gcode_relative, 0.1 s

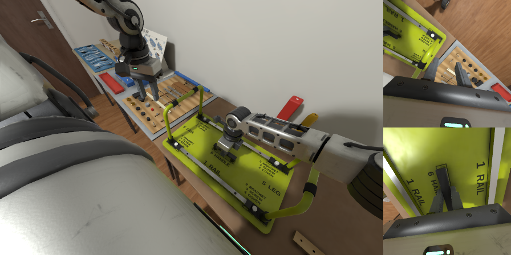R 399 119 44, 0 0 -100, 100 -2 0, 19. L 280 399 269, 1 0 -100, -36 93 -1, 40. Base. Head 41 51. Camera 97 50 540, 48 42 -77, 65 -76 0

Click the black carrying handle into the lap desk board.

T1 G91 G1 X0.0 Y0.1 Z-2.6 A0.0 B0.0 C0.0 S0.0
